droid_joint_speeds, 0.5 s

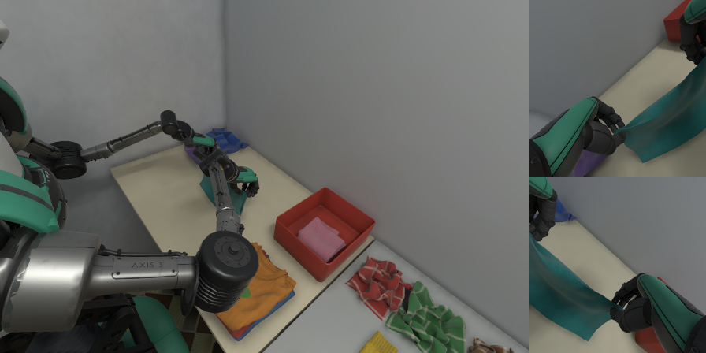R joints 68 27 -83 93 30 -67 67, 552 -15 115, 6 1 -100, 99 12 6, 3, tips 17 41 122, 21 60 125, 4 59 125, -13 55 122, -28 57 109. L joints 23 25 -19 103 19 -74 19, 549 195 115, 5 -1 -100, -99 9 -5, 3, tips 16 -40 123, 21 -59 126, 4 -57 125, -12 -53 122, -27 -55 109. Torso joints 310. Base. Camera 166 -516 707, 54 55 -63, 76 -65 8

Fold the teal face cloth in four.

[0.07, -0.09, 0.07, -0.24, -0.01, 0.12, -0.12, 1.00, 0.000, 0.000, 0.000, 0.000, 0.000, 0.000, 0.000, 0.000, 0.000, 0.000, 0.000, 0.000, 0.000, 0.000, 0.000, 0.25, -0.08, -0.02, -0.26, 0.00, 0.10, -0.08, 1.00, 0.002, -0.002, -0.001, 0.000, 0.000, 0.000, -0.001, 0.002, 0.000, 0.000, 0.000, 0.000, 0.000, 0.000, 0.000, 0.000, 0.000, 0.000, 0.000]
